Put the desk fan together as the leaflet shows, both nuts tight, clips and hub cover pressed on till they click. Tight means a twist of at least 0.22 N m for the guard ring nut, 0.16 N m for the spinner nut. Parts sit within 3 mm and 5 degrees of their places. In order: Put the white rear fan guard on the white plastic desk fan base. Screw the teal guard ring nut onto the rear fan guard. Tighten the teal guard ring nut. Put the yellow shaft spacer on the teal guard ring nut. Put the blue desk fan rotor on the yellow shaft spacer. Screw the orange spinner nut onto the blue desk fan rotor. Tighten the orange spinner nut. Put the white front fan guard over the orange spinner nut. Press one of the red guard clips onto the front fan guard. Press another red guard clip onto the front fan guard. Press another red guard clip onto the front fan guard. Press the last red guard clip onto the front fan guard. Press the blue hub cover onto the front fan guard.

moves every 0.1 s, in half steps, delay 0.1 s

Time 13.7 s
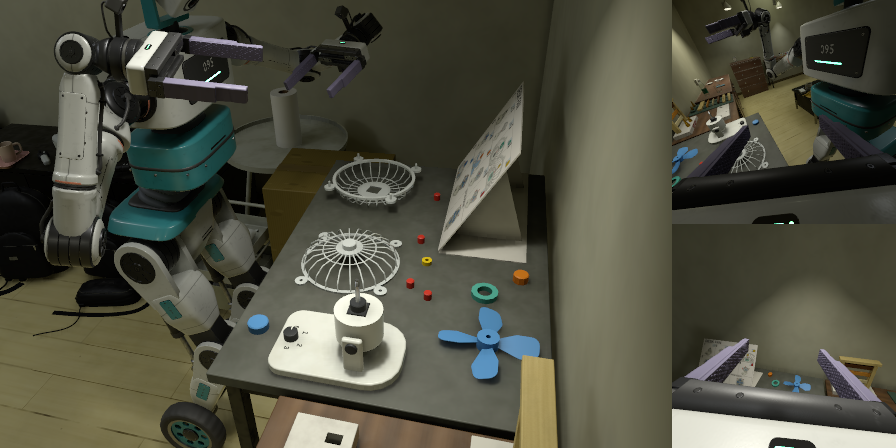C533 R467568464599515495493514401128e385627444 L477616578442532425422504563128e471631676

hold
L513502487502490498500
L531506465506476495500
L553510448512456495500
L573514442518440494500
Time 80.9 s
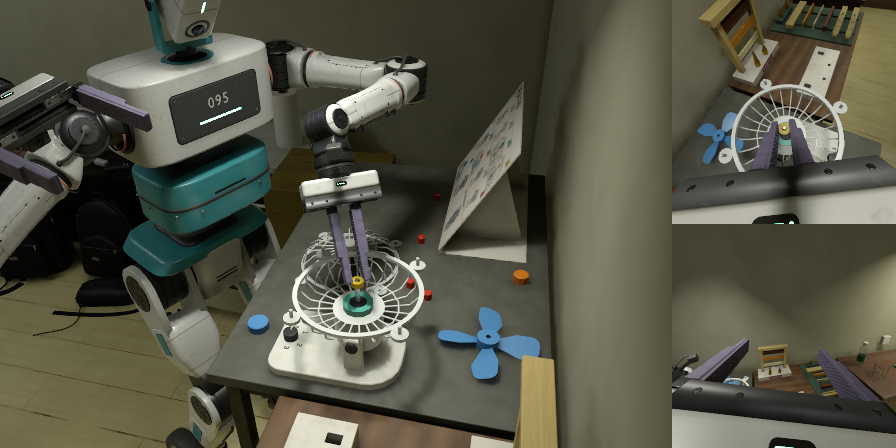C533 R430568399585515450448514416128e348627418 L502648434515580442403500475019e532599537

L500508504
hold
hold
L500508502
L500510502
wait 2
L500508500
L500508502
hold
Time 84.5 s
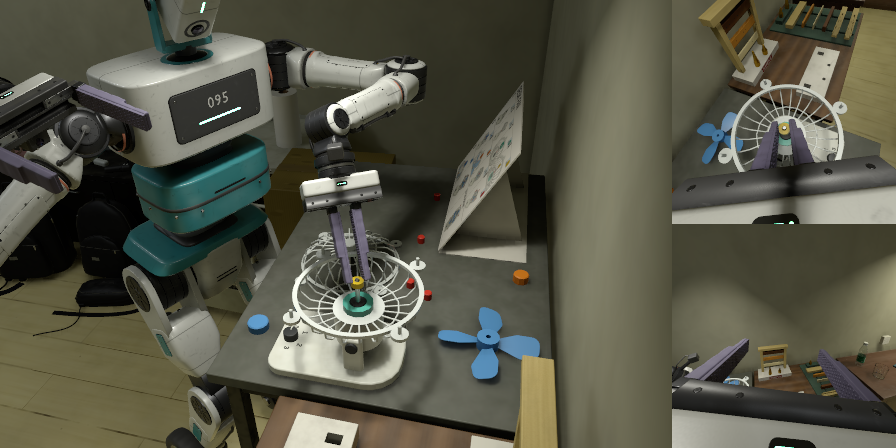C533 R430568400585515450448514416128e348627419 L502648434514580442403500476019e532600537

L506508495
L504508496
hold
L502508496
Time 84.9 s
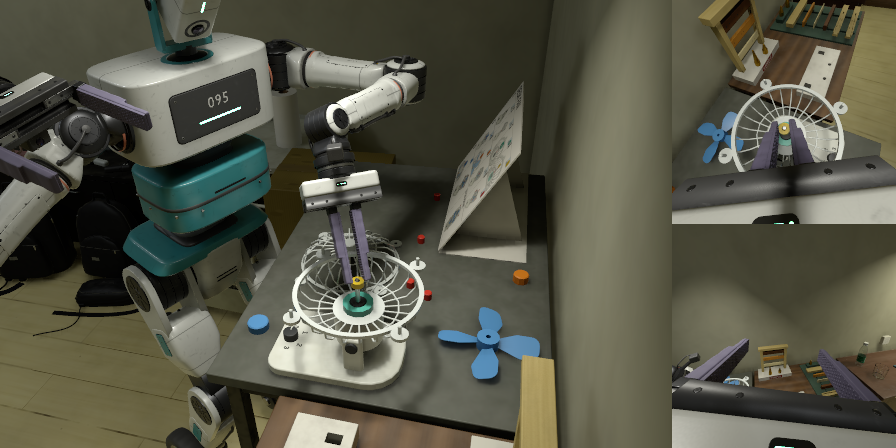C533 R430568400585515450448514416128e348627418 L502648434515581442403500475019e532599536

L497508494
L498508496
hold
L500498498
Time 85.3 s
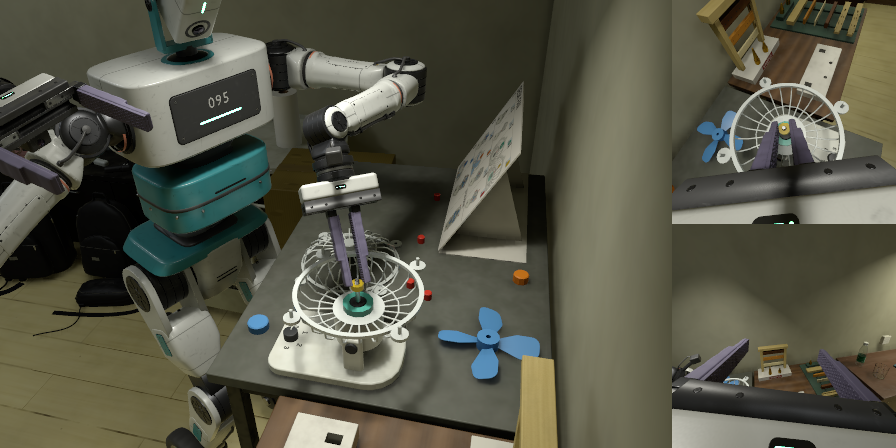C533 R430568400585515450448514416128e348627418 L502650434515581443403500475019e532600535

L500502498500500500500
L500504500
L500508500
L500508500502500500500
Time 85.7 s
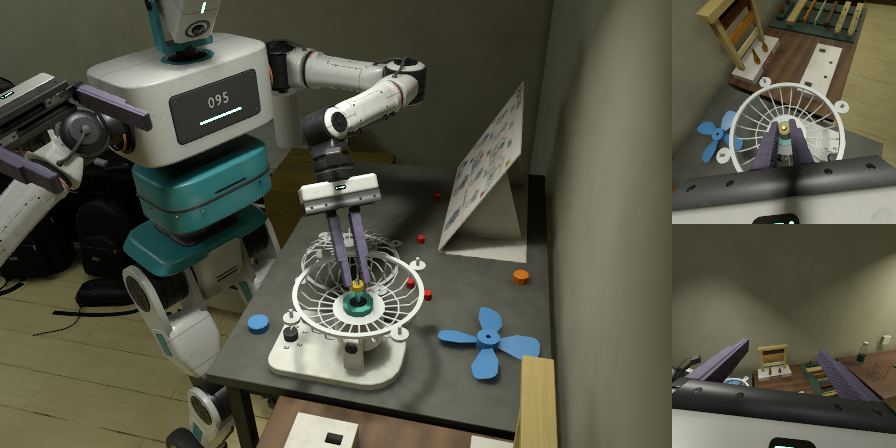C533 R430568399585515450448514416128e348627418 L502650434515581443403501475019e531600535

L500506500
L500506500502500498500
L500508500
L500508500
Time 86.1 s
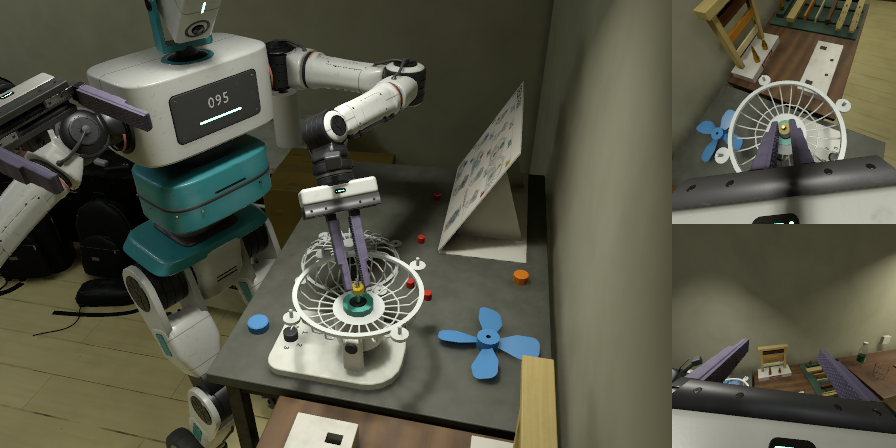C533 R430568399585515450448514416128e348627418 L502652434516581444403502475019e531600535

L500506500
L502506502
L502508502
L500508500502498500500
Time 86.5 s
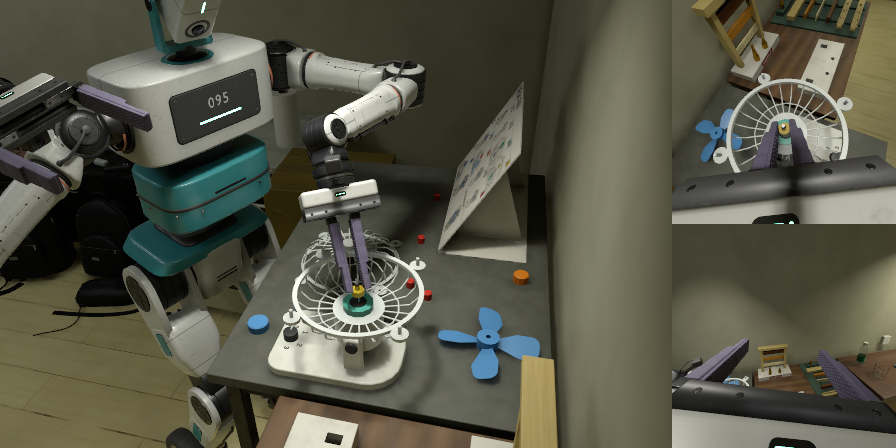C533 R430568399585515450448514416128e348627418 L502653434516581444403502475019e531601535

L500506500
L500506500
L500506500500500498500
L502508500
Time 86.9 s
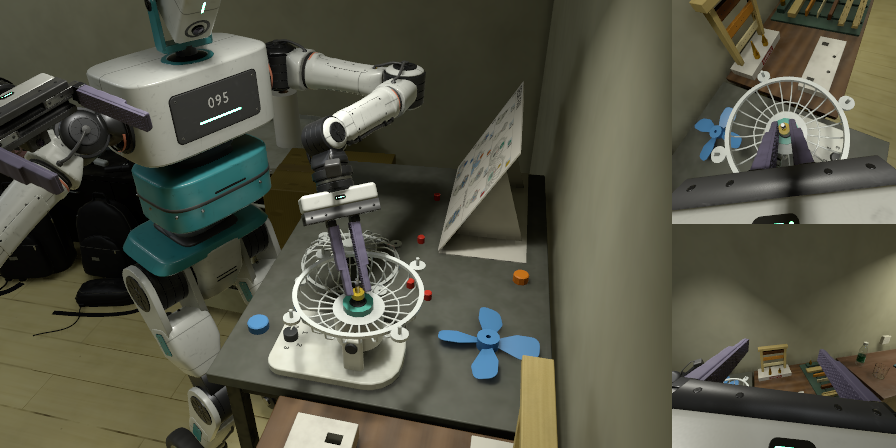C533 R430568399585515450448514416128e348627418 L502655434517582445403502474019e531602534

L502508502
L500508502
L500506502
L502508502502500500500
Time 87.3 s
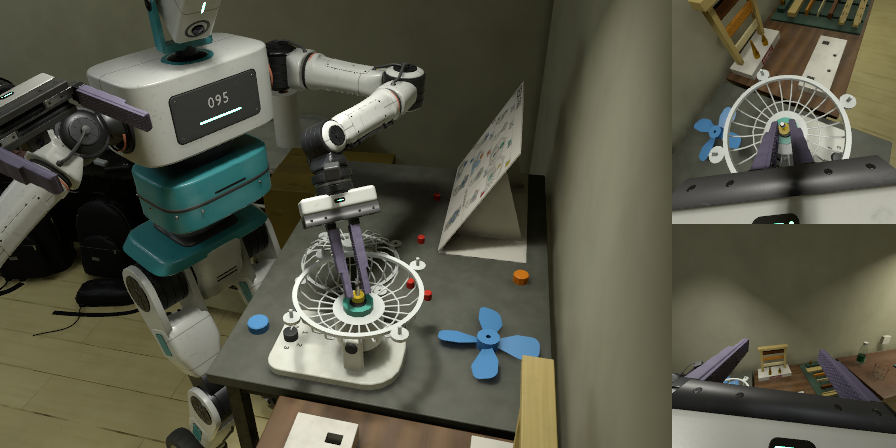C533 R430568399585515450448514416128e348627418 L502656434517582445403503474019e531603534

L500508500
L500508500
hold
L500508502
hold
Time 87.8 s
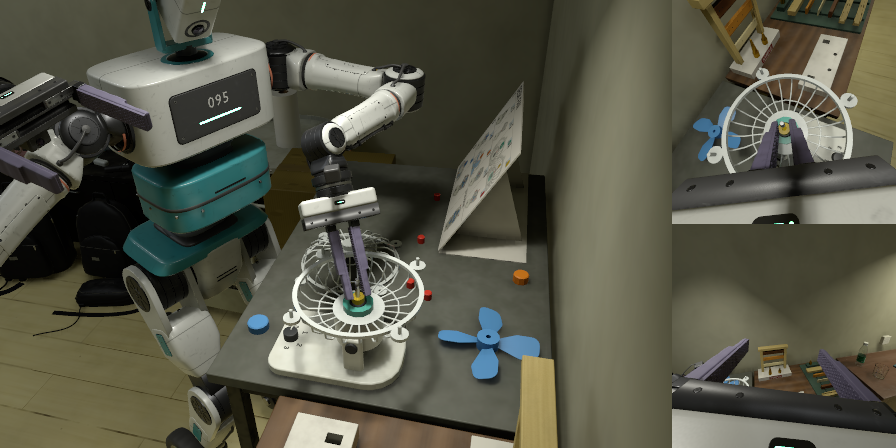C533 R430568400585515450448514416128e348627418 L502657434517582445403503474019e531603534

L500510502
hold
L502510500502498500500
hold
L500500500500500500500
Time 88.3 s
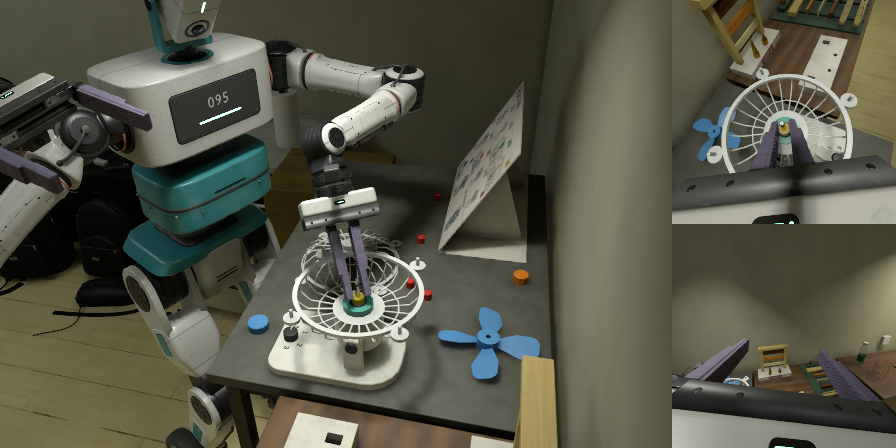C533 R430568400585515450448514416128e348627419 L502657434518581445404503473019e531603534

hold
hold
hold
hold
L500500498500500500522
